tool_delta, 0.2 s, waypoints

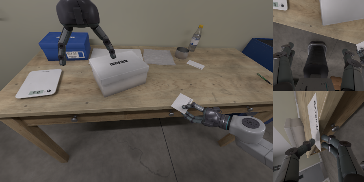R 283 466 346, -66 42 62, 31 91 -29, 15, tips 0 -17 146, 12 15 146, -12 15 146. L -134 192 332, 0 100 0, 95 0 32, 126, tips 0 75 145, 12 -74 147, -12 -74 147. Camera 469, 5 71 71, 100 -7 0

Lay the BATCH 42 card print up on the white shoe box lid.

R500498502499500501501t500500499i500501500m500501500 L500500500500500500500
